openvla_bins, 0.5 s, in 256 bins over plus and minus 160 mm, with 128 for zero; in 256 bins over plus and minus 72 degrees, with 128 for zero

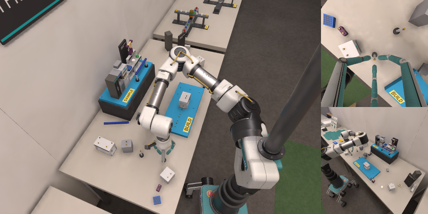R 18 250 1078, 3 60 80, 3 -80 60, 28, tips 0 -20 199, 17 10 199, -18 10 200. Base. Camera 1084, -3 -60 -80

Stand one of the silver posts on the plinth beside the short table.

129 147 152 128 128 128 41 128 128 128 128 128 128 128 128 128 128 128 128
